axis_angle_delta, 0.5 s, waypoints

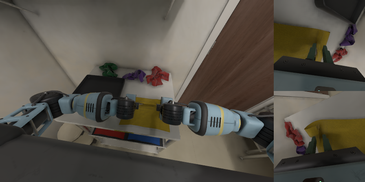R 486 -97 38, 64 0 -77, -77 0 -64, 22. L 481 81 37, 64 0 -77, 77 0 64, 23. Base. Head 8 50. Camera 177 11 517, 64 9 -76, 15 -99 0

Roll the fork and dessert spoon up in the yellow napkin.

right position: -3.8 0.1 1.9; rotation: 0.00 1.00 -0.03 10.6; gripper: 2.5
left position: -3.4 0.0 2.0; rotation: 0.01 1.00 -0.01 10.5; gripper: 2.5
base: 0.0 0.0 0.0
